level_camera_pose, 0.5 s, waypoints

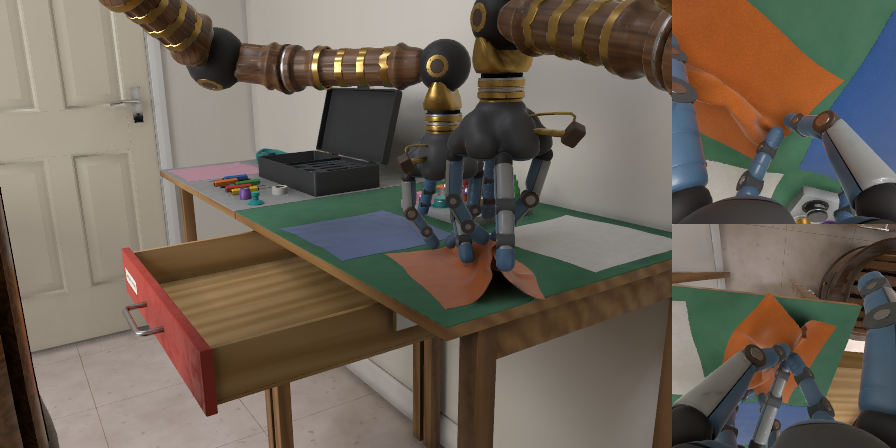R 213 230 781, 0 100 0, -99 0 16, 0, tips 0 -2 178, 121 0 175, 0 17 177, -121 0 174. L 170 287 956, 0 100 0, -100 0 -8, 7, tips 0 14 179, 144 0 160, 0 -13 179, -146 0 158. Base. Camera 1134, -1 26 97, 100 3 0
R553557445500600500401500516000t500500500i500500500m500500500r500500500 L542572489500600500400500492007t500500500i500500500m500500500r500500500 B500500500

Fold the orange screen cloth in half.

Rt500502499i501500499m500496498 L542573489500600500400500492007i503500497r499500499
